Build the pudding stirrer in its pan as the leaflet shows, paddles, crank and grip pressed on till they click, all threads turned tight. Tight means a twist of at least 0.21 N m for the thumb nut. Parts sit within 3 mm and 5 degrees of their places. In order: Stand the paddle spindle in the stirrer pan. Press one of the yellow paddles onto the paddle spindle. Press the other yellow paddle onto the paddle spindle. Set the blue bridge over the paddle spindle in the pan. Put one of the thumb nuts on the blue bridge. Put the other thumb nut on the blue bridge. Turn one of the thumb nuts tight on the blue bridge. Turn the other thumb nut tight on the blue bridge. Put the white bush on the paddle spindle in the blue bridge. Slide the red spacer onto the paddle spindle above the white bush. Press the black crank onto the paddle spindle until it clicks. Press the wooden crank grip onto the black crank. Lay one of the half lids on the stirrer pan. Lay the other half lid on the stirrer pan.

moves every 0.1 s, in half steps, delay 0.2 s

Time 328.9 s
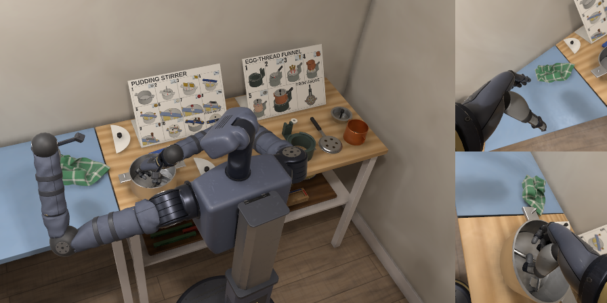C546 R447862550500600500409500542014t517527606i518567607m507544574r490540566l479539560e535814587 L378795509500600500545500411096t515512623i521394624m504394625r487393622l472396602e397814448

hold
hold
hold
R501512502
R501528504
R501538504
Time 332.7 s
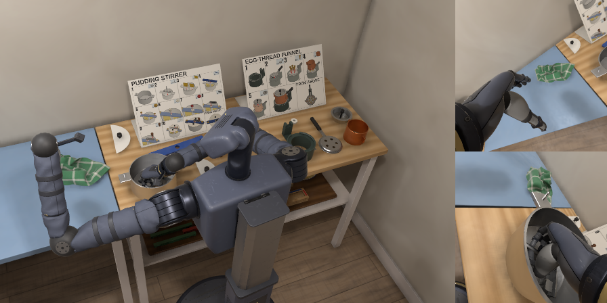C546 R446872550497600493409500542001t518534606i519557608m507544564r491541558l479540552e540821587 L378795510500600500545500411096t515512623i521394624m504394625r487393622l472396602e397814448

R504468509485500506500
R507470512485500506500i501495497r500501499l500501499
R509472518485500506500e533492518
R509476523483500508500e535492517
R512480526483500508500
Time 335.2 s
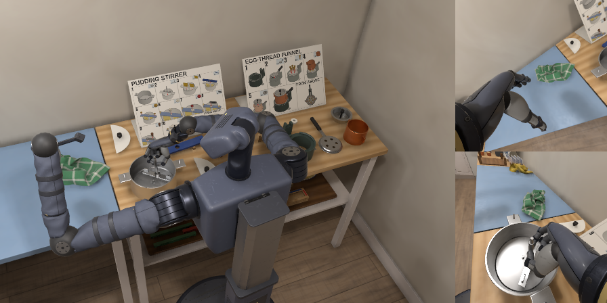C546 R451852563490589455402500522001t517535607i519557609m507545563r490543556l478542551e557816595 L378795510500600500545500411096t515512623i521394624m504394625r487393622l472396602e397814448

R494500492498460501500
R492498493500460500500
R492498493499458498500
R494498492497460500500
R494500492500466500500
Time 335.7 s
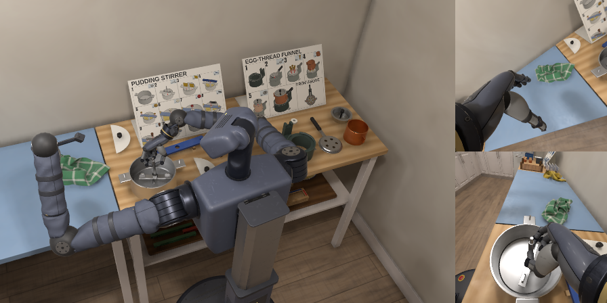C546 R449852561508588453402500482001t517535607i519557609m507545563r490543556l478542551e546818591 L378795510500600500545500411096t515512623i521394624m504394625r487393622l472396602e397814448

R495498494500474500500
R499496496500486500500
R502498499
hold
hold
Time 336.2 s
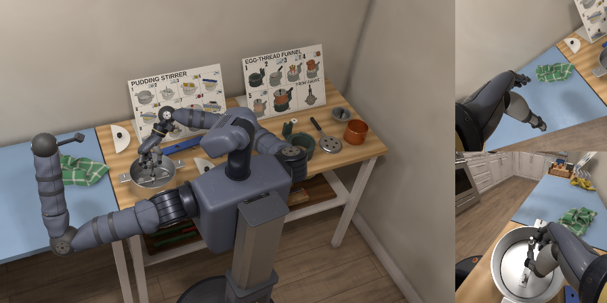C546 R448851559520587456409500459001t517535607i519557609m507545563r490543556l478542551e539817588 L377795509500600500545500411096t515512623i521394624m504394625r487393622l472396602e397814448

R500502500497502500500e497496502
R500504500495502496500
R500502503495500496500
R500502500493500498500
hold
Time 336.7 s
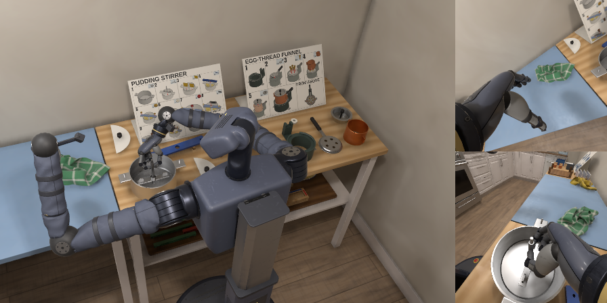C546 R448852559521586453408501460001t517535607i519557609m507545563r490543556l478542551e538817587 L378795509500600500545500411096t515512623i521394624m504394625r487393622l472396602e397814448

hold
hold
R500502497
R502504496
R502508496
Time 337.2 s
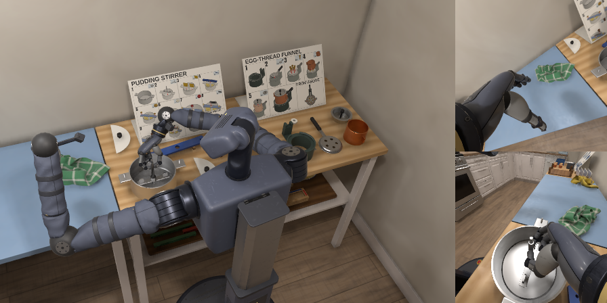C546 R448853559521585451408500460001t517535607i519557609m507545563r490543556l478542551e538818587 L378795509500600500545500411096t515512623i521394624m504394625r487393622l472396602e397814448

R502512499
hold
hold
hold
R501502502
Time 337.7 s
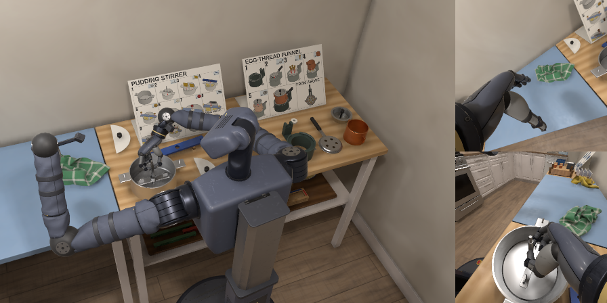C546 R448853558521585451408500460002t518534607i519557608m507545563r490543556l478542551e538818587 L378795509500600500545500411096t515512623i521394624m504394625r487393622l472396602e397814448

R501498502
R500500497500498500500
R501502494
R502506496500498500500
R502510499
R500510500
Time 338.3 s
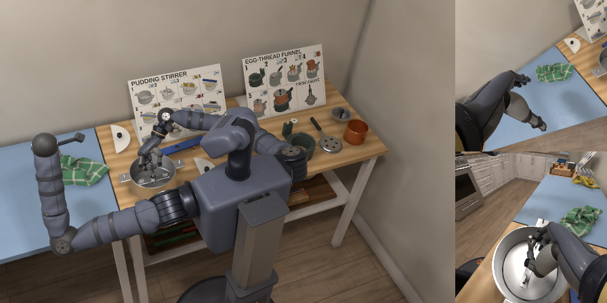C546 R449853558522585452409500459002t518534607i519557608m507545563r490543556l478542551e538818587 L378795509500600500545500411096t515512623i521394624m504394625r487393622l472396602e397814448

hold
hold
hold
R500502500
R500498500
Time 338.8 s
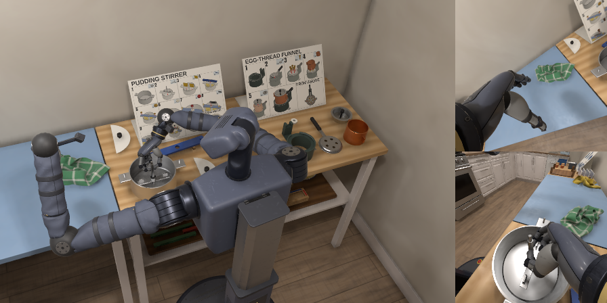C546 R448854558522585452409500459002t518534607i519557608m507545563r490543556l478542551e537819587 L378795509500600500545500411096t515512623i521394624m504394625r487393622l472396602e397814448

R500500497500498500500
R500502497
R500506497500498500500
R502510499
R500512500
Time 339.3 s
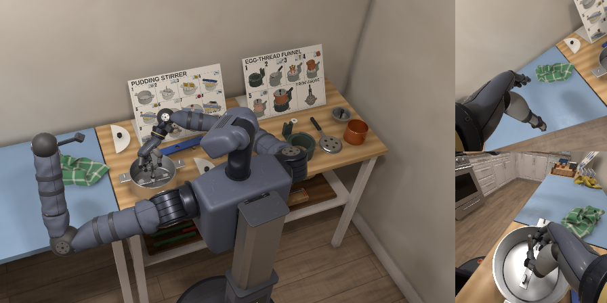C546 R448854557522585452409500458002t518534607i519557608m507545563r490543556l478542551e537819586 L378795509500600500545500411096t515512623i521394624m504394625r487393622l472396602e397814448

hold
hold
hold
R499504508500502500500
R496500515500506500500
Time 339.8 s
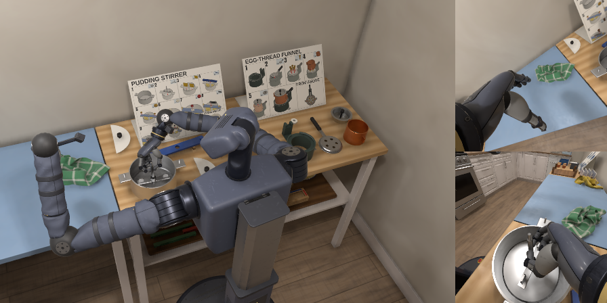C546 R448855557523585452409500457002t519534607i519557608m507545563r490543556l478542551e537819586 L378795509500600500545500411096t515512623i521394624m504394625r487393622l472396602e397814448

R498496514
R499490508
hold
hold
hold
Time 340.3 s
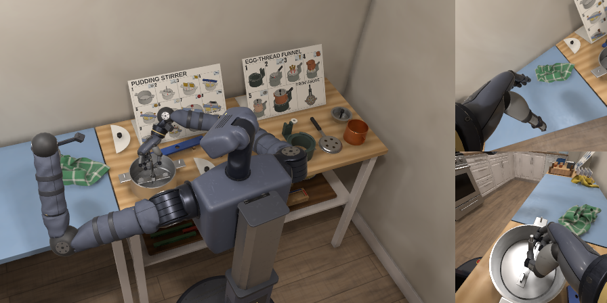C546 R448854560521585451408500460002t517534607i519557608m507545563r490543556l478542551e537818586 L378795510500600500545500411096t515512623i521394624m504394625r487393622l472396602e397814448

hold
R501496494
R503496490
R502498493
hold
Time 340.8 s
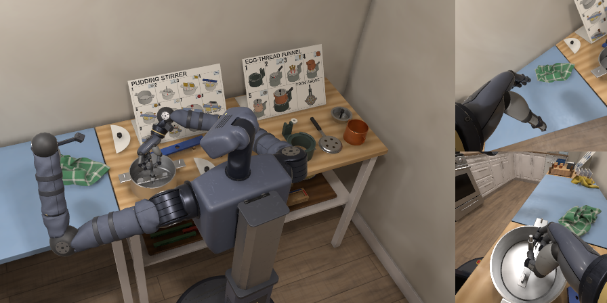C546 R448853559521585451408500460002t517534607i519557608m507545563r490543556l478542551e537818587 L378795510500600500545500411096t515512623i521394624m504394625r487393622l472396602e397814448

hold
hold
R502498499
R503498498
R503502498t502507497i500493495
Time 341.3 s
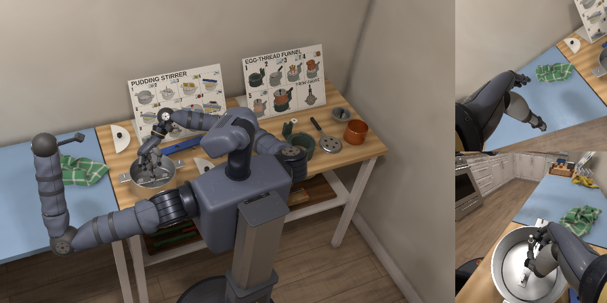C546 R448853558521585451408500460002t517534607i519557608m507545563r490543556l478542551e537819587 L378795510500600500545500411096t515512623i521394624m504394625r487393622l472396602e397814448

R502506499
R501508502
R500508500
hold
hold
